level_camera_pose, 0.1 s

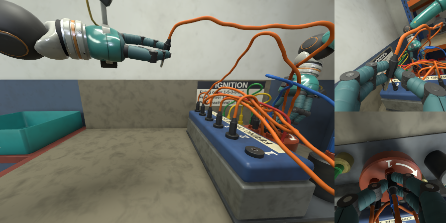R 368 114 346, -32 94 -8, 1 -9 -100, 3, tips 0 -10 144, 12 10 147, -12 10 147. L -13 -76 294, 89 -1 46, 42 46 -79, 9, tips 0 15 145, 12 -10 146, -12 -12 146. Base. Head -4 13. Camera 1071, 0 23 97, 100 0 0
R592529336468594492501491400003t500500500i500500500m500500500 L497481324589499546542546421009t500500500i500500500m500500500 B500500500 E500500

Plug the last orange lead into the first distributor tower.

R592529336468594492501491400000i500500499 L497481324589499546542545421000t500491496i500507497m500508497
